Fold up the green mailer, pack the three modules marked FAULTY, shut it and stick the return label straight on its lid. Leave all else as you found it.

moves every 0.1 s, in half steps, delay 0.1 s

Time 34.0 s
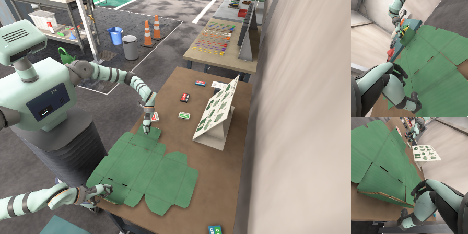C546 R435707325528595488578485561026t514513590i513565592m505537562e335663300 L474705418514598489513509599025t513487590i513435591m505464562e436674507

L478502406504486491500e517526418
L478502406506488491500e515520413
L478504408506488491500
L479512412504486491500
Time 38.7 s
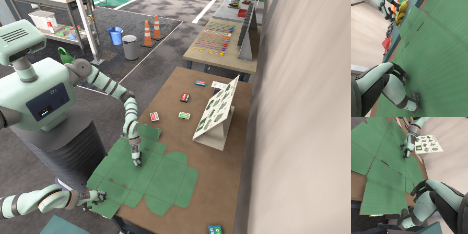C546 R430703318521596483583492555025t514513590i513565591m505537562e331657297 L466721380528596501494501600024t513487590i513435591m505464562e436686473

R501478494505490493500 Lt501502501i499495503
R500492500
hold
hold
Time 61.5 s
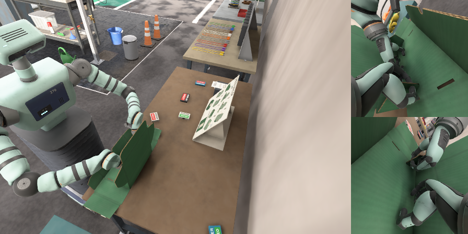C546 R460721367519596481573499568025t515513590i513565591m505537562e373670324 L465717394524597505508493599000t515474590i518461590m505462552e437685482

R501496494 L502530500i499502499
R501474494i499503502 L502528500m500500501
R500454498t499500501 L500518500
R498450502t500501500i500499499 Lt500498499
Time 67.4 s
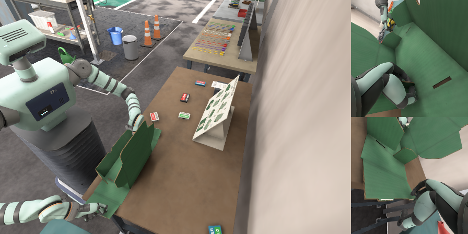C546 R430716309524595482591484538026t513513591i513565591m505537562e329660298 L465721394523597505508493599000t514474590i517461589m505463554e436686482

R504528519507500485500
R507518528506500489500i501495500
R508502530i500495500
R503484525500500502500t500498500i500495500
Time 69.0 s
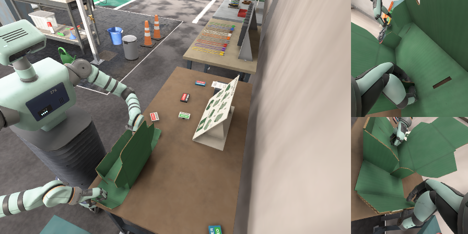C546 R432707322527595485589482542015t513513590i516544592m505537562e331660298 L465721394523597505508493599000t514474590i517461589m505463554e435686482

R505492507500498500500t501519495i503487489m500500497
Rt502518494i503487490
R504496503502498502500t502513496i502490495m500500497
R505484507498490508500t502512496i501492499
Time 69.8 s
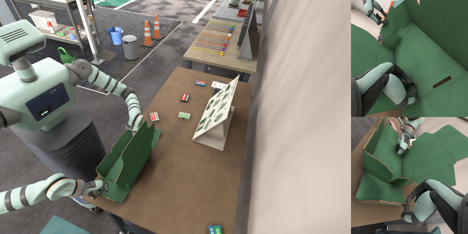C546 R434700328520597485584491554000t512525592i517537589m506537556e337654298 L465721393523597505508493599000t515474590i517461588m505463554e436686482

R521458549497480514500t504516489i503487488m500500498
R523464558497480514500t505518487i504485486m500501498
R526472562497480514500
R526482564497482514500
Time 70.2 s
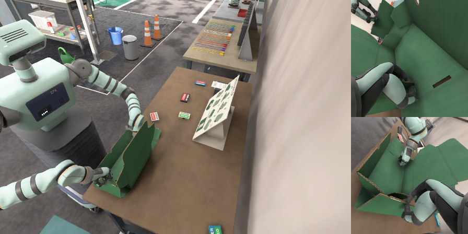C546 R438692339513598485575500566000t512525592i517538590m506538553e348649300 L465721393523597505508493599000t515473589i517462588m505463553e436686482

R528490565498482512500i504484484
R527498560498482512500
R524504554498486510500
R516504534499492506500
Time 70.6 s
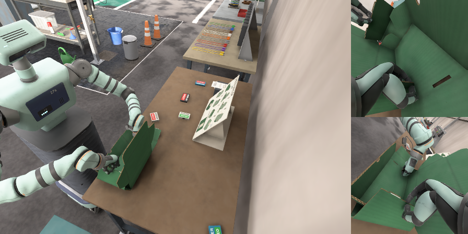C546 R443690352505599484565509576000t511525592i517539592m506538553e362647306 L465721393523597504508494599000t515473589i517462588m505463553e436686482

R508502512 L499522504
Rt506514490i505482480
Rt505511494
hold
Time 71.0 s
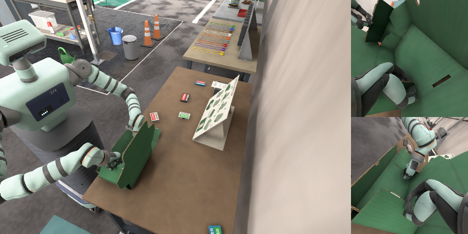C546 R444691355504599484563510577000t512530588i516540593m506538553e366647309 L465721393523597504508494599000t515473589i517462588m505463553e435686482

Rt505508497i504485486
Rt504502504i501491497m500498507
Rt503487515i498516512m499501528
Rt501471517i498537514m497527548
Rt496465510i501545509m498549543
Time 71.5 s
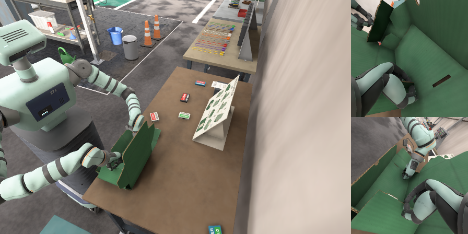C546 R444691355504599484563510577004t514524598i515545601m505535571e366647308 L465721393523597504508494599000t515473589i517462588m505463553e435686482

Rt496475502i503532500
Rt500486498i503518496
Rt503491499m500513500
Rt503494499i501504499m500508500
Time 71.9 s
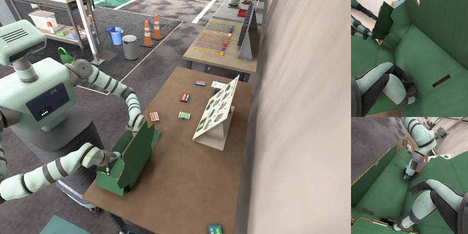C546 R444691355504599484563510577080t510492603i517586605m503583605e366647308 L465721393523597504508494599000t515473589i517462588m505463553e435686482

Rt504495499
Rt503498499
Rt500501500
Rt499503501
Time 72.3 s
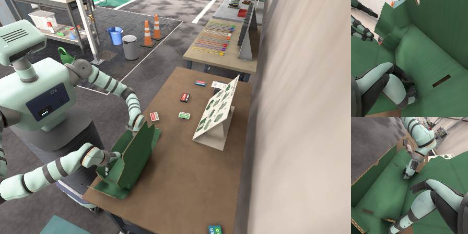C546 R444691355504599484563510577081t514487602i518589604m503589606e366647308 L465721393523597504508494599000t515473589i517462588m505463553e435686482

hold
hold
hold
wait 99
R478490467509512496500
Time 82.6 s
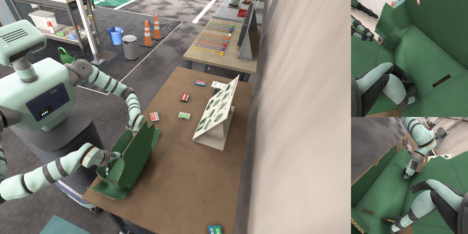C546 R444691355504599484563510577081t513490603i518589604m503589606e366647308 L465721393523597504508494599000t515473589i517462588m505463553e435686482

R457484430516524491500
R446482412518530489500
R443480407520532490500
R445480409521532488500
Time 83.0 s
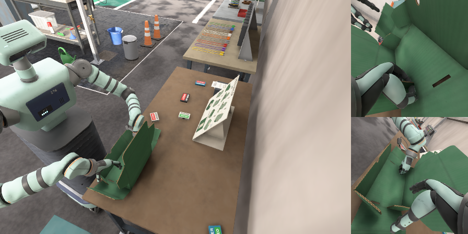C546 R437688343508599492574499567081t513490603i518589604m503589606e351647300 L465721393523597504508494599000t515473589i517462588m505463553e435686482

R445484409521532488500
R442498411520532490500
R443518419520532490500
R450546453520532490500
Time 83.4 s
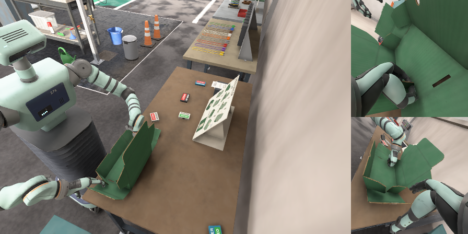C546 R424686323517598505587482545081t513490603i518589604m503590606e326645294 L465721393523597504508494599000t515473589i517462588m505463553e435686482

R459570490518530489500
R474570517512520492500
R485556534507512495500
R499530545509512496500
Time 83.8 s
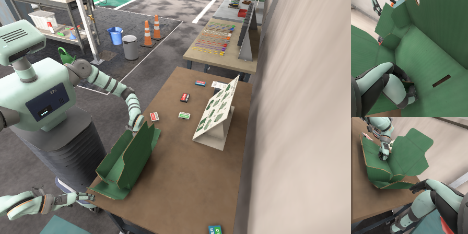C546 R415698319527595514593470523081t513490603i518589604m503590606e312648295 L465721393523597504508494599000t515473589i517462588m505463553e435686482

R510506551513518495500
R514496554514522493500
R514494554514522493500
R514492552514522493500i500501500
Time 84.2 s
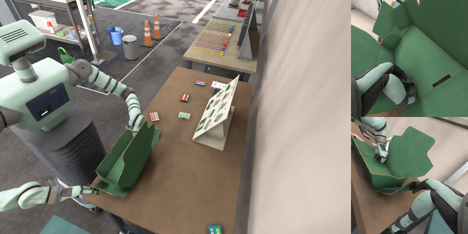C546 R416702329533593518593465508081t513490603i518589604m503590606e311659298 L465721393523597504508494599000t515473589i517462588m505463553e435686482

R514492552514522493500
R514494552514522491500
R514494552514524491500
R512494551514524493500
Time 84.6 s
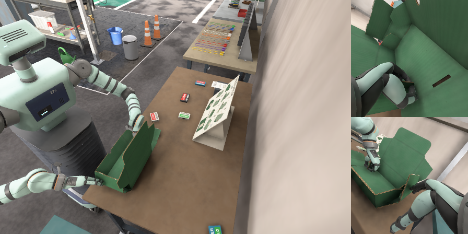C546 R419701341542588522591459488081t513490603i517590604m503590606e311678306 L465721393523597504508494599000t515473589i517462588m505463553e435686482

R512494553514522493500
R514494554514520493500
R513494549512520492500e519560569
R508496532507512495500i501499500
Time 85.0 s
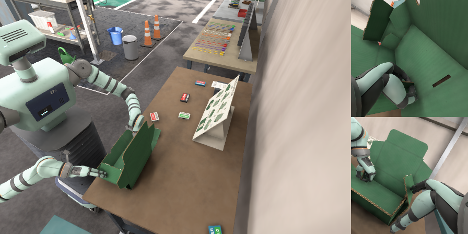C546 R422699352551583523584457468081t513490603i517590604m503590606e315696322 L465721393523597504508494599000t515473589i517462588m505463553e435686482

hold
hold
hold
R502500502500500500500
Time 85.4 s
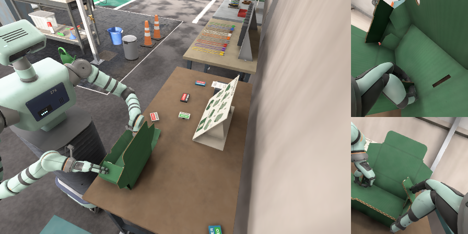C546 R423699356555581522581456462081t513490603i518588605m503590606e316700327 L465721393523597504508494599000t515473589i517462588m505463553e435686482

Rt500506501i501498501m500498500
R504500499497500493500t500508501i500495501m500495500
R511502496495500487500
R515504495495500487500t500501500i500496500m500496500
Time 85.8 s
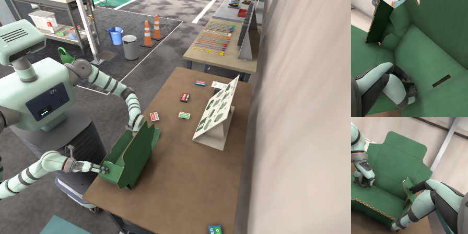C546 R423699356557580522580454462080t513494604i518586605m503588605e316701328 L465721393523597504508494599000t515473589i517462588m505463553e435686482

R520500494496500491500t500502500i500499500m500501500
R519498496497500495500t500514501i500494501m500497500
R515498497t500526501i500487502m500493500
R515498497498496500500t500524500i500487502
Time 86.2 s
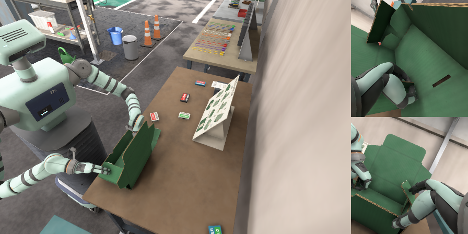C546 R427699354562576519576447463073t513498604i517582606m503585606e316702329 L465721393523597504508494599000t515473589i517462588m505463553e435686482

R517498497496494501500t500514499i500492500m500494500
R518498502491488502500t500506498i500494498m500493499
R519500506489480506500t501502499i500498498m500496499
R518502510485476511500i500500499m500498500
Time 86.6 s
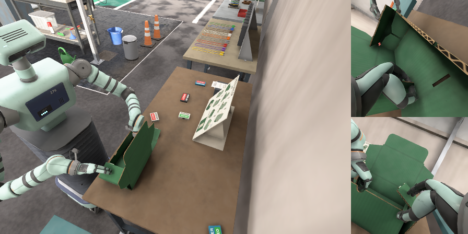C546 R429699354561577520578446469051t512510605i517571606m504576605e319699325 L465721393523597504508494599000t515473589i517462588m505463553e435686482

R518502514480474516500t501504500m500501500
R517506516479476524500t501503500i500502500
R518510514480480531500i500502500m500501500
R516512511481488535500t501503500i500503500
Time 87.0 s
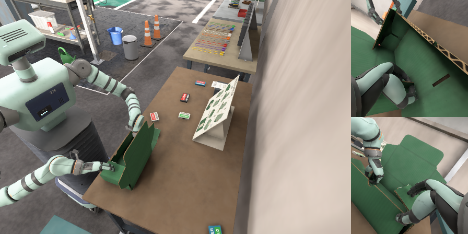C546 R432700356547586519588454491054t512506604i517571605m504574605e328688314 L465721393523597504508494599000t515473589i517462588m505463553e435686482

R515512507480496537500m500501500
R512512502483506533500e564468497
R508510500484512527500t499504501m500501501
R505508495483514523500
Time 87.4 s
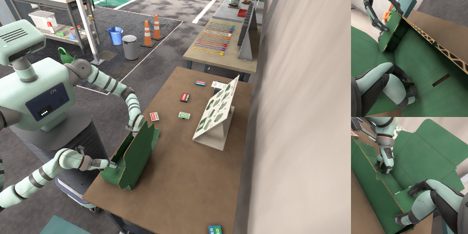C546 R433703357523597507597477499058t514504604i517574605m504575604e343680311 L465721393523597504508494600000t515473589i517462588m505463553e435686482

R504508493480510518500
R492506490486484509500
R477504483497452504500
R471504480506438501500
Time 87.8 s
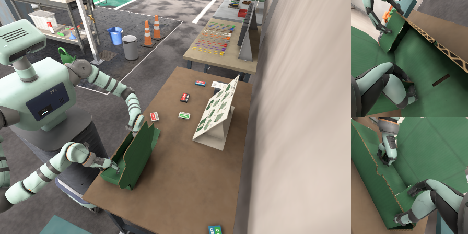C546 R433704356511599495599489500058t515504605i517574605m504577605e349676311 L465721393523597504508494600000t515473589i517462588m505463553e435686482

R473502480508436502500t499499500i500503500m499501500
R487500483507446504500t500494500i501504500m499497500
R501498484507458504500t500490500i500507500m499500500
R520500484505478503500
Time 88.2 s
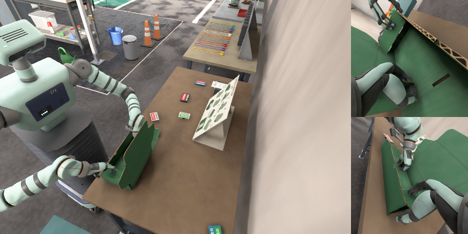C546 R428704353510599504589489543061t513505605i517576605m504582605e340668303 L465721393523597504508494600000t515473589i517462588m505463553e435686482

R531500486504496503500
R524500493i500501500
hold
hold
